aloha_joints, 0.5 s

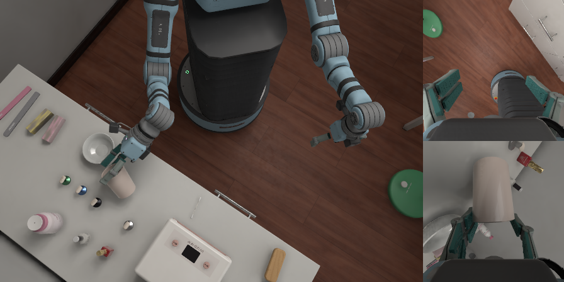R joints 36 16 95 -37 -89 -84, 524 -478 94, 43 -79 -44, 70 -2 72, 67. L joints 69 0 46 0 -115 0, 552 212 37, 0 0 -100, 0 -100 0, 120. Torso joints 205. Camera 730 -217 1007, -25 5 -97, 20 98 0
[1.199, 0.000, 0.803, 0.001, -2.003, 0.002, 1.00, 0.620, 0.279, 1.657, -0.641, -1.546, -1.469, 0.55, 0.205]

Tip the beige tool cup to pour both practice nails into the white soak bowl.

[1.198, 0.001, 0.806, 0.002, -2.004, 0.002, 1.00, 0.551, 0.323, 1.777, -0.495, -1.431, -1.853, 0.40, 0.205]
